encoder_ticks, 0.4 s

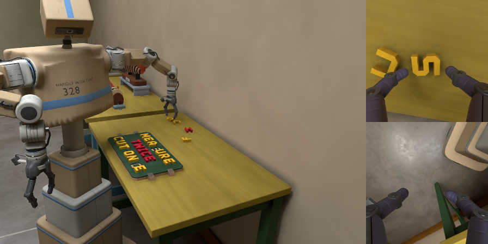R joints 103 61 -116 116 -74 -1 34, 320 -385 102, 0 0 -100, -33 94 0, 59, tips 0 -38 146, 0 37 146. L joints 89 97 -132 57 -52 22 43, 83 740 18, 0 0 -100, -97 26 0, 59, tips 0 38 146, 0 -38 146. Torso joints 587. Base. Camera 1114 -857 701, -47 81 -36, 85 52 5
3218,2745,727,3366,1209,2034,2433,59,0,-38,146,0,37,146,3055,3157,551,2700,1462,2297,2532,59,0,38,146,0,-38,146,587,0,0,2048

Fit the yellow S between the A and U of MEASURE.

3218,2744,727,3366,1209,2034,2433,59,0,-38,146,0,38,146,3057,3162,561,2710,1455,2285,2532,59,0,38,146,0,-38,146,587,0,0,2048
